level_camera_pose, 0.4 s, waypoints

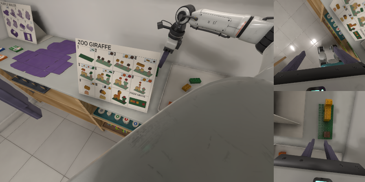R 148 389 526, -19 98 9, 36 -1 93, 42. L -277 205 61, 0 100 0, 80 0 60, 128. Base. Head -37 52. Camera 499, 0 78 62, 100 0 0
R537597382481598509536499593042 L431551265500600500580500560128 B500500500 E500500

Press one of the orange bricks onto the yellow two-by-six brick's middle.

R570600365484598507544500590045
